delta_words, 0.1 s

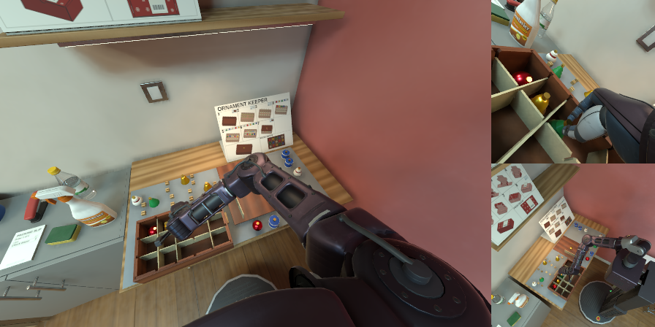R -250 634 250, -4 100 7, -53 -8 84, 3, tips 13 29 105, 13 51 106, 5 37 58, -8 35 52, -18 34 46. Base. Head -20 50. Camera 703, 0 77 64, 100 0 0

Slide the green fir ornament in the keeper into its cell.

R right 0 open 6t500495500i499505500m500500500r500499501l500500500 B500500500
